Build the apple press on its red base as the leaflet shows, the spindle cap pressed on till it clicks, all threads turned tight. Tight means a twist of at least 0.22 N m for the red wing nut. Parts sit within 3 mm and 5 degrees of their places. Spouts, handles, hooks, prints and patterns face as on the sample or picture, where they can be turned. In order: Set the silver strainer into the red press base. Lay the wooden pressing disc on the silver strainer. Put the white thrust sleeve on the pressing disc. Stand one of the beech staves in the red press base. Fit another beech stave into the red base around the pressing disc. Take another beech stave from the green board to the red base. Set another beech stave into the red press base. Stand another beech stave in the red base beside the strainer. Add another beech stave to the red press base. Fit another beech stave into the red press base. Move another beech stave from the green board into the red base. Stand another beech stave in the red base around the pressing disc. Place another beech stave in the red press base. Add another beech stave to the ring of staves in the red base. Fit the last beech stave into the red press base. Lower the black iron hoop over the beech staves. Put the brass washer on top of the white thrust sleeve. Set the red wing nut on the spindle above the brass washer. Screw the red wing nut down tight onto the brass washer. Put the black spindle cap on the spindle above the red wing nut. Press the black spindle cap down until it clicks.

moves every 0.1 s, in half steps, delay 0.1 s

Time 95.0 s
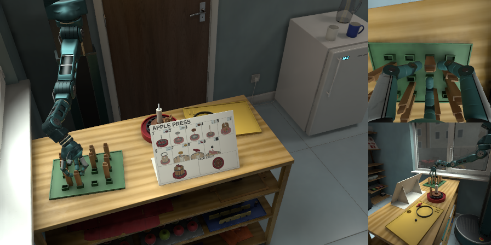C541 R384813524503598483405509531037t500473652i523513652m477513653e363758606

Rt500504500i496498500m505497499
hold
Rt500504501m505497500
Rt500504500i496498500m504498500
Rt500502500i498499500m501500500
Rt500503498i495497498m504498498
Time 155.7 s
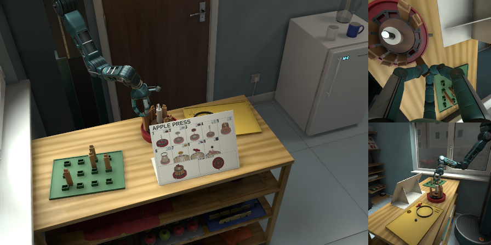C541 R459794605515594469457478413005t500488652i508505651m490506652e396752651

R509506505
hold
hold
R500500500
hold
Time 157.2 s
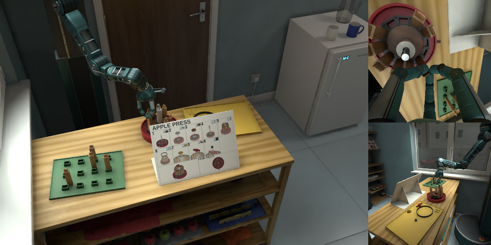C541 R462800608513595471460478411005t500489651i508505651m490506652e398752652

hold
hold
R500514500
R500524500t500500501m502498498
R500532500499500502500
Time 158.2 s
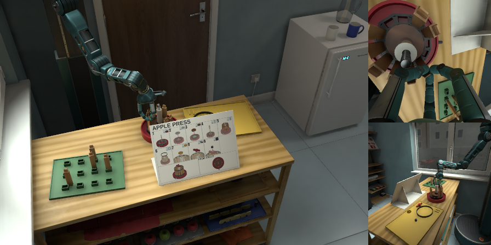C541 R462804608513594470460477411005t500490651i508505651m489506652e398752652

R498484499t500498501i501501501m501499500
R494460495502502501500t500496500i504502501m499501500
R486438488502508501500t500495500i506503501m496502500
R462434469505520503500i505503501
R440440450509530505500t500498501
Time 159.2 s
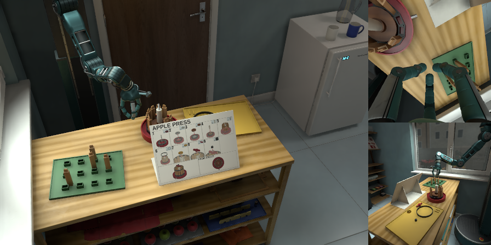C541 R436784586498599483427487433016t500484653i514508652m486508652e392747638

R408498433513538500500
R407508435513538497500
R406516437513538497500
R406526443511536496500
R405532449509536496500
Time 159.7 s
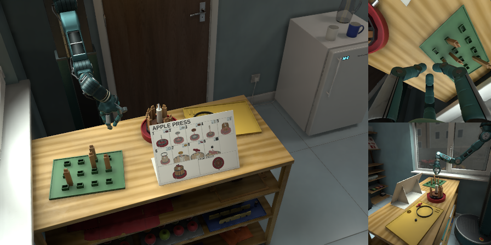C541 R415787571497600495410495457016t500484653i514508652m486508652e380743628

R407538457507536495500
R417540465504534496500
R438540475502526496500
R463536485501516498500
R485522495
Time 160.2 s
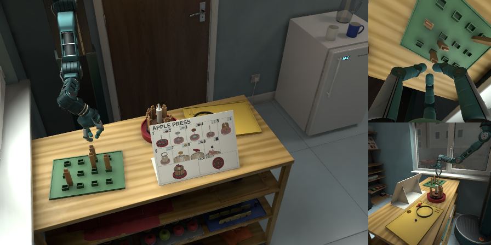C541 R396797563500600500402500481016t500484653i514508652m486508652e369743625

hold
hold
hold
R499514502
R500530500
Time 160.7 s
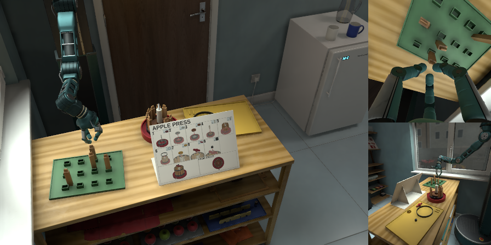C541 R396799563500600500402500481016t500484653i514508652m486508652e369744625

R500540500
R502540501
R501536503
R499530502
R500518500
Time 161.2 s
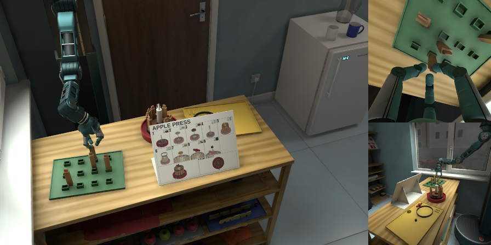C541 R396808563500600500402500481016t500484653i514508652m486508652e369743625

hold
R501500498
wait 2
Rt500504499i498499500m502499500
Rt500506499i496498500m504498500
Rt500505500
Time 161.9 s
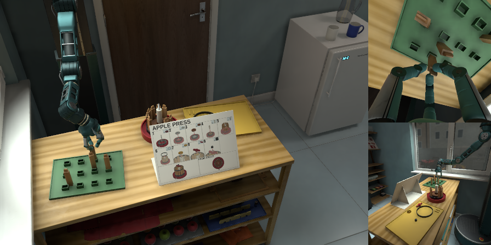C541 R396809563500600500402500481014t500486652i513508652m486508652e369743625

Ri496498500m504498500
Rt500501500i497498499m503499499
Rt500501499
R500496500t500501499
R500480500
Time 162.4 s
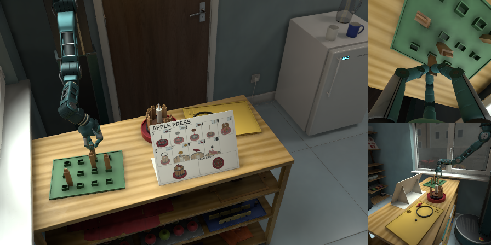C541 R396809563500600500402500481006t500490652i510506653m489506652e369743625

R505460503500502500500
R532450516501506498500
R564448533500512500500
R590452543502520501500
R600458546502524501500
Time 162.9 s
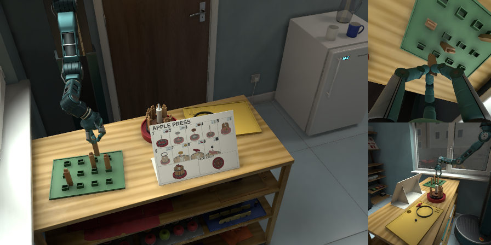C541 R404798567500600499401500487006t500490651i510506652m489506652e374747630

R603468548500528500500
R603476548500530500500
R603484550501532498500
R604490551501530498500
R604496555501528498500
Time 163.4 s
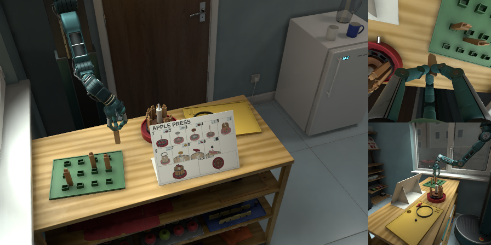C541 R431792580500600500401500513006t500490651i510506652m489506652e385751640

R604500555500526500500
R603504554500522500500
R603508554498520499500
R599510552498516499500
R592510549499514497500
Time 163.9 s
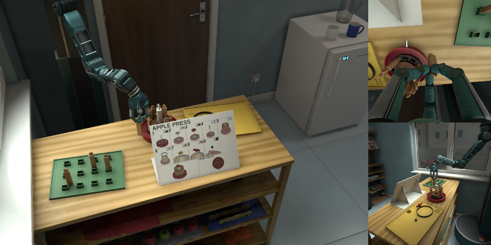C541 R457793594500600500406500533006t500490651i510506652m489506652e397750647

R567512536501510498500
R542516523
R520512510
R505504503498500499500
hold
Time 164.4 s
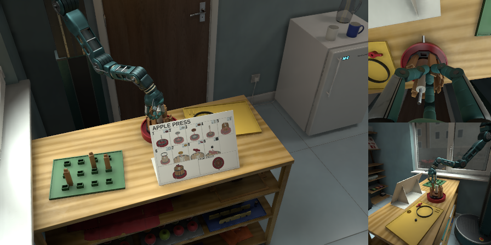C541 R470796601500600500408500538006t500490651i510506652m489506652e403748649

hold
hold
hold
R500506504500502500500
R498510508
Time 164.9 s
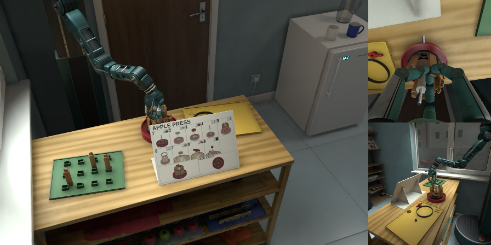C541 R470796601500600500408501539006t500490651i510506652m489506652e403748650

R496512512500504500500
R498510513
R500510509
R501512503
R498512499
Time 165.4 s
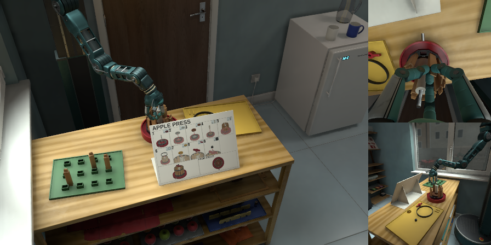C541 R470799604501600500408501540006t500490651i510506652m489506652e402749651

R498512499
hold
hold
hold
R500512500
R500524500
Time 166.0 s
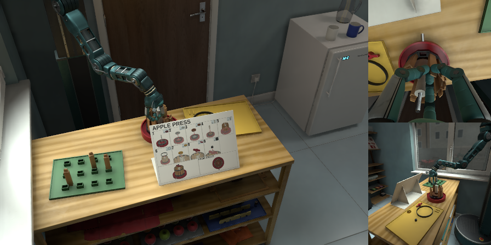C541 R469800604501600500408501540006t500490651i510506652m489506652e401750651

R499532502
R497534501
R497528501
hold
R499512502
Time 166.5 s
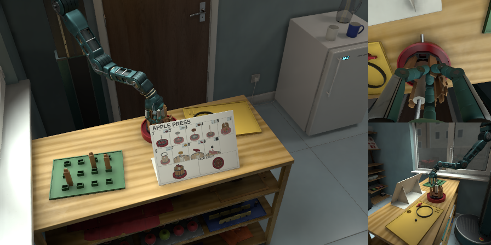C541 R470804603501600499408501540006t500490651i510506652m489506652e401750652

hold
R499510502
R499498502t500498500i499500499m501499499
R497484501t500495501i502501500m499501500
R496462498t500494501i504502500m497502500
R488444492t500495501m497502501
R458446477499504502500
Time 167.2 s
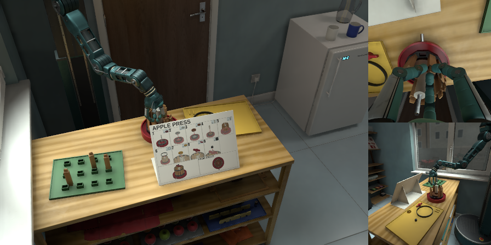C541 R469798603500600500408501540014t500484652i513508652m487508652e401750651

R427458458499506506500
R410474448498508508500
R408484442498508508500
R407494440499508511500
R408500438499508511500
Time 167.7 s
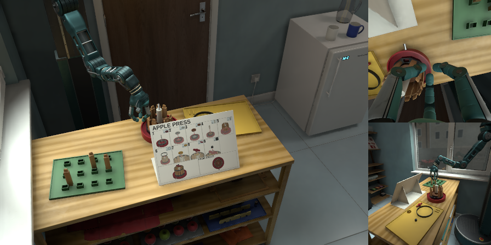C541 R447791590495600498411496546016t500483653i514508652m486508653e393752647

R408504438498510508500
R411508437498508508500
R412508435498508508500
R413510433498506508500
R413510433499506506500
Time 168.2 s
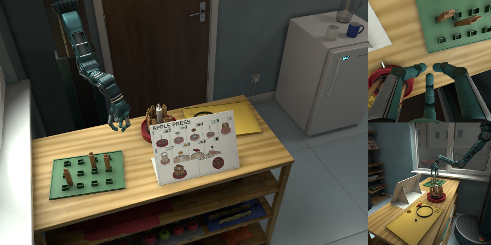C541 R422793571487599498416490553016t500483653i514508652m486508653e385751639

R413510433499504506500
R413508433497504505500
R413508433498504504500
R416508435498504504500
R423508441
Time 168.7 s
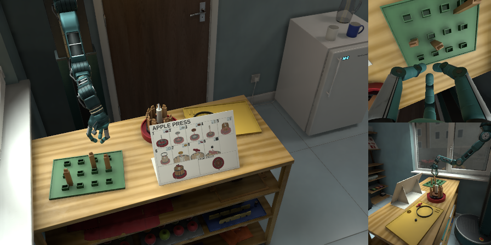C541 R402795556484599498418488556016t500483653i514508652m486508653e377746629

R445510459499502502500
R466514474
R485512490499500502500
hold
hold
